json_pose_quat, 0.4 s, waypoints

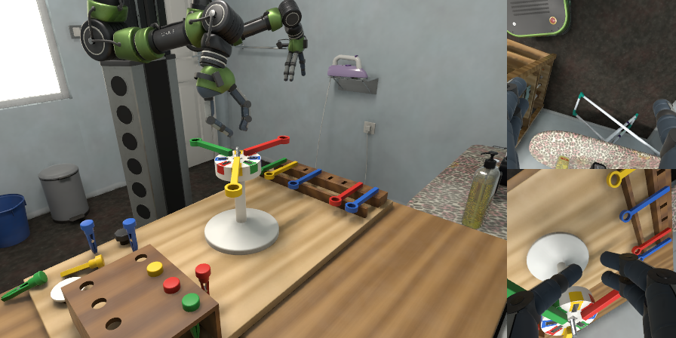R 341 -263 227, 37 2 -93, 70 65 30, 19, tips 0 -19 145, 12 18 147, -12 17 147. L 328 383 260, 0 0 -100, 17 99 0, 126, tips 0 75 145, 12 -74 147, -12 -74 147. Base. Camera 655 -944 449, -34 85 -41, 93 36 -3
{"right": {"position": [0.341, -0.263, 0.227], "rotation": [0.168, 0.410, 0.892, 0.091], "gripper": 0.019, "thumb": [0.000, -0.019, 0.145], "index": [0.012, 0.018, 0.147], "middle": [-0.012, 0.017, 0.147]}, "left": {"position": [0.328, 0.383, 0.260], "rotation": [0.002, 0.084, 0.996, -0.001], "gripper": 0.126, "thumb": [0.000, 0.075, 0.145], "index": [0.012, -0.074, 0.147], "middle": [-0.012, -0.074, 0.147]}, "base": [0.000, 0.000, 0.000]}

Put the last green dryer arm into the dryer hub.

{"right": {"position": [0.360, -0.145, 0.166], "rotation": [0.074, 0.678, 0.704, 0.199], "gripper": 0.018, "thumb": [0.000, -0.018, 0.145], "index": [0.012, 0.017, 0.147]}, "left": {"position": [0.330, 0.382, 0.260]}}
